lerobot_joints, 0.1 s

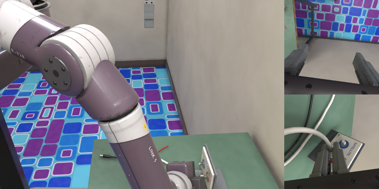R joints 28 88 3 66 -101 -56 93, 562 -251 860, 45 69 -57, -6 66 75, 11. L joints -2 22 12 104 0 42 2, 447 170 1119, 0 0 -100, 0 100 0, 94. Torso joints 837. Base. Camera 450 -712 1410, -3 83 -55, 100 2 -1
{"right_j1.pos": 28.1, "right_j2.pos": 88.5, "right_j3.pos": 2.7, "right_j4.pos": 65.8, "right_j5.pos": -101.1, "right_j6.pos": -56.2, "right_j7.pos": 93.4, "right_grip.pos": 11, "left_j1.pos": -2.5, "left_j2.pos": 22.0, "left_j3.pos": 11.8, "left_j4.pos": 103.7, "left_j5.pos": 0.1, "left_j6.pos": 42.4, "left_j7.pos": 2.4, "left_grip.pos": 100, "t1.pos": 836.7, "forward.pos": 0.0, "left.pos": 0.0, "turn_left.pos": 0.0}

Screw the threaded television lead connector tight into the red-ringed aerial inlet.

{"right_j1.pos": 29.1, "right_j2.pos": 90.5, "right_j3.pos": 2.3, "right_j4.pos": 63.9, "right_j5.pos": -101.2, "right_j6.pos": -59.8, "right_j7.pos": 95.2, "right_grip.pos": 8, "left_j1.pos": -2.4, "left_j2.pos": 21.9, "left_j3.pos": 11.9, "left_j4.pos": 103.9, "left_j5.pos": 0.0, "left_j6.pos": 42.3, "left_j7.pos": 2.4, "left_grip.pos": 100, "t1.pos": 836.9, "forward.pos": 0.0, "left.pos": 0.0, "turn_left.pos": 0.0}
